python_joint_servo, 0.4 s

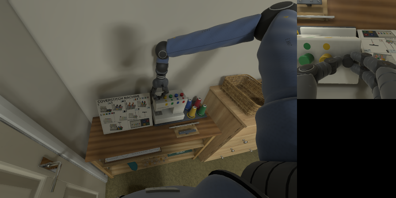R joints 108 41 -119 110 -69 6 72, 721 -237 276, 1 0 -100, 7 100 0, 16, tips 0 -20 176, 15 18 178, -15 19 178. Torso joints 819. Base. Camera 137 -24 877, 68 -15 -71, -22 -98 0
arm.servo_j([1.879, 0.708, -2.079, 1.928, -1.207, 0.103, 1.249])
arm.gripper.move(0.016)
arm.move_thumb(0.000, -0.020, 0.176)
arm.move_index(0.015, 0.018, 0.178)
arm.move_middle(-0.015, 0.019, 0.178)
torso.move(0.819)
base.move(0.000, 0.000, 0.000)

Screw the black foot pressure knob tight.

arm.servo_j([1.833, 0.727, -2.010, 1.929, -1.253, 0.082, 2.033])
arm.gripper.move(0.001)
arm.move_thumb(0.000, -0.010, 0.172)
arm.move_index(0.015, 0.013, 0.176)
arm.move_middle(-0.015, 0.013, 0.175)
